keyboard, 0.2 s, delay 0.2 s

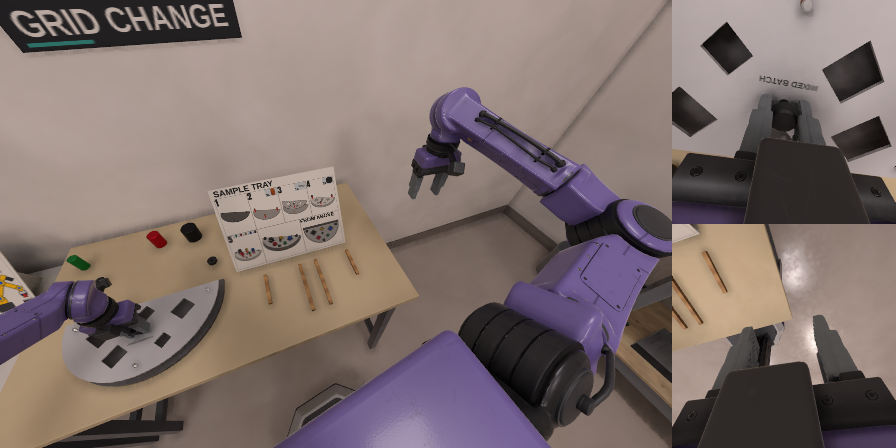R 241 404 476, 0 100 0, 97 0 25, 58. L -556 671 196, 0 100 1, -94 0 -35, 25. Base. Camera 733, 0 75 66, 100 0 0

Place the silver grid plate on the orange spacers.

L> z21
